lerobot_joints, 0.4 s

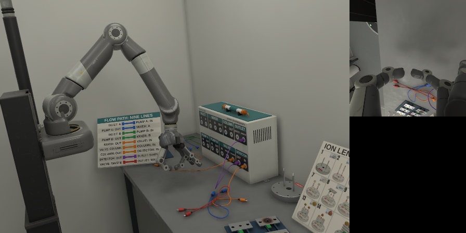R joints -10 43 -25 118 2 33 -35, 476 -146 102, -13 -19 -97, 98 12 -16, 13, tips 0 -19 158, 30 125 157, 0 17 160, -30 123 158. Torso joints 960. Base. Camera 2 -1414 689, 36 90 -25, 91 -40 -11
{"j1.pos": -10.3, "j2.pos": 42.6, "j3.pos": -25.3, "j4.pos": 118.3, "j5.pos": 1.6, "j6.pos": 32.6, "j7.pos": -35.0, "grip.pos": 9, "thumb_x.pos": 0.0, "thumb_y.pos": -19.5, "thumb_z.pos": 158.0, "index_x.pos": 30.3, "index_y.pos": 124.6, "index_z.pos": 157.0, "middle_x.pos": 0.0, "middle_y.pos": 17.3, "middle_z.pos": 160.1, "ring_x.pos": -30.3, "ring_y.pos": 123.2, "ring_z.pos": 158.4, "t1.pos": 959.8, "forward.pos": 0.0, "left.pos": 0.0, "turn_left.pos": 0.0}

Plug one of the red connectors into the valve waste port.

{"j1.pos": -5.0, "j2.pos": 43.4, "j3.pos": -30.2, "j4.pos": 122.3, "j5.pos": 17.1, "j6.pos": 32.5, "j7.pos": -21.9, "grip.pos": 9, "thumb_x.pos": 0.0, "thumb_y.pos": -19.1, "thumb_z.pos": 157.9, "index_x.pos": 30.3, "index_y.pos": 124.4, "index_z.pos": 157.2, "middle_x.pos": 0.0, "middle_y.pos": 17.6, "middle_z.pos": 160.5, "ring_x.pos": -30.3, "ring_y.pos": 125.3, "ring_z.pos": 157.0, "t1.pos": 960.0, "forward.pos": 0.1, "left.pos": 0.0, "turn_left.pos": 0.0}
